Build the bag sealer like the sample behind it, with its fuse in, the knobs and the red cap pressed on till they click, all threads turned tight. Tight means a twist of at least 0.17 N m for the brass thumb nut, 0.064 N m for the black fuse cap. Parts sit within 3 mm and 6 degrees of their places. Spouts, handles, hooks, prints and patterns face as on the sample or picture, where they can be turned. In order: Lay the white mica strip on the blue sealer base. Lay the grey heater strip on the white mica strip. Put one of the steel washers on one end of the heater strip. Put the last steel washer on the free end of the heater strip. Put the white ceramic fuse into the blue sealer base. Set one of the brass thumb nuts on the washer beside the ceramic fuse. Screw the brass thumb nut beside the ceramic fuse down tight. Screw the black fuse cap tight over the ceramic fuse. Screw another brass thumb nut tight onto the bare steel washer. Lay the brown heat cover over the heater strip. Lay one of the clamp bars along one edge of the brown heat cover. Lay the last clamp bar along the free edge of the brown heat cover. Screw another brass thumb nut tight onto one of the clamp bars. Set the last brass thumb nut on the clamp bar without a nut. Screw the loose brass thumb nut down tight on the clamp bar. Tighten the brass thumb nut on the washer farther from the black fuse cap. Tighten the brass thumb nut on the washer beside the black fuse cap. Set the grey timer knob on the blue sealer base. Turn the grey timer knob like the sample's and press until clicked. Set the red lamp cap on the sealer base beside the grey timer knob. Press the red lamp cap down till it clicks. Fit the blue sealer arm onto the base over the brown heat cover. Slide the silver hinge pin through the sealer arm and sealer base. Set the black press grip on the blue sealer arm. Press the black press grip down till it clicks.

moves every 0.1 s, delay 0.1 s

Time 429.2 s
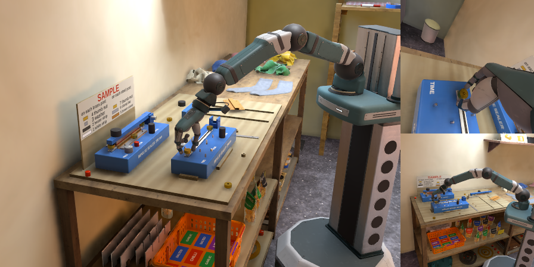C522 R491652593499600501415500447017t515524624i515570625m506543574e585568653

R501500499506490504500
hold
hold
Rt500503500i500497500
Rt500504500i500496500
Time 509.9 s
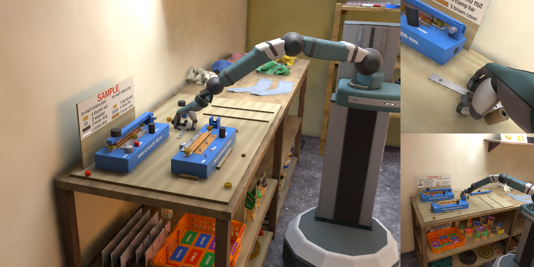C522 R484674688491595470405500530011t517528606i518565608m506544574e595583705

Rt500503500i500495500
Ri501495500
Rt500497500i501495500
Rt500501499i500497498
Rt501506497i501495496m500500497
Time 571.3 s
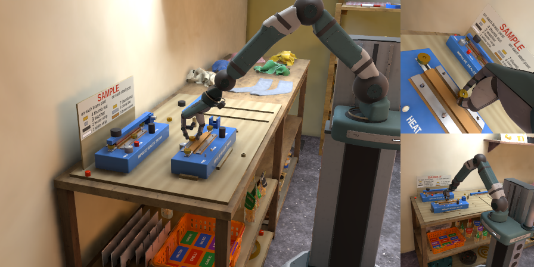C522 R494652623500600500400500508010t515529624i515564626m506544574e588539619

Rt500506498i501490497m500500498
Rt500510497i502484495m500500497
Rt501512497i503484495m500500497
Rm500500497
Rm500500497
R500500499500499500500t500511497i502485495m500500497
Rm500500497
hold
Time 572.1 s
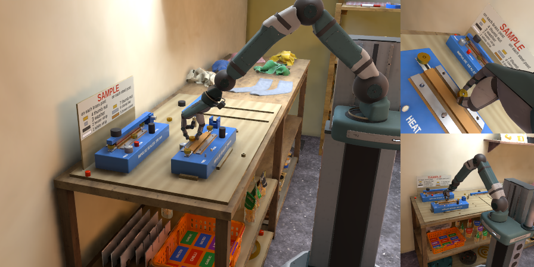C522 R494652623500600500400500508009t516529624i516563626m507544568e588540619

R500500499500500500500m500500497
hold
Rm500500497
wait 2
Rt501507498i501493498m500500502
Rt500496500i500504500m500500503
Rt498495500i501505500m500500504
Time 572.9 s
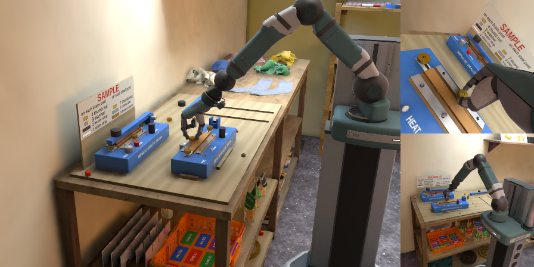C522 R494652623500600500400500508009t516529624i516563626m507544564e588540619

Rt493497500i506502500m500500503
Rt488502500i512498500m500500503
Rt486506500i513494500
Rt491507500i509493500
Rt499509500i501491499m500500501
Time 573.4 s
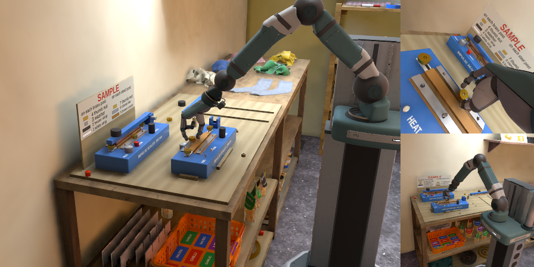C522 R494652622500600500400500508011t504528624i528564626m507544569e588540619

Rt507512499i495488497m500500501
Rt510514498i492486496m500500501
R500499500t512509499i494490497m500500501
hold
Rt512509498i494490496
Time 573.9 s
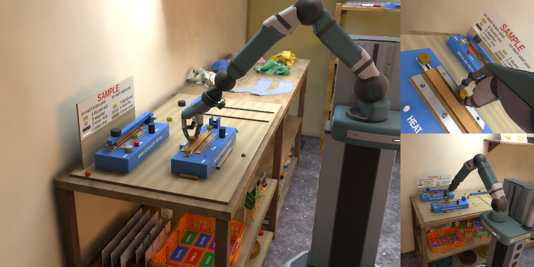C522 R494652622500600500400500508002t504534625i528557626m507544571e588540619

Rt513510497i494490495m500500501
Rt513511496i493490495
Rt513512496i494489495
Rt514512496i495488495
Rt513514496i496487496
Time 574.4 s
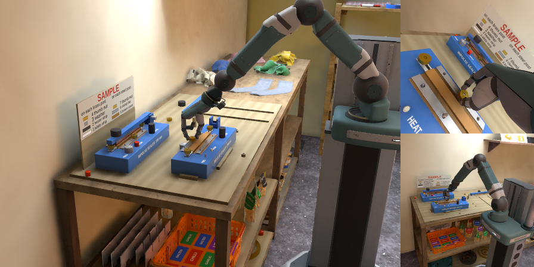C522 R494652622500600500400500508006t507531624i520561626m507544572e588540619

hold
Rt508512496i499489496
Rt508504498i500496498
Rt507496500i499504500
Rt507495500i499505500
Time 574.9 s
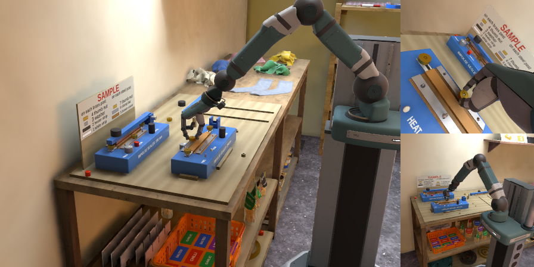C522 R494652622500600500400500507010t512529624i516563626m507544572e588540619

hold
Rt500498500i500502500
Ri501501500
Rt499500500i500501500
Rm500500501
Rt499501501m500500502
hold
R500500500501498500500t499500500i500501499
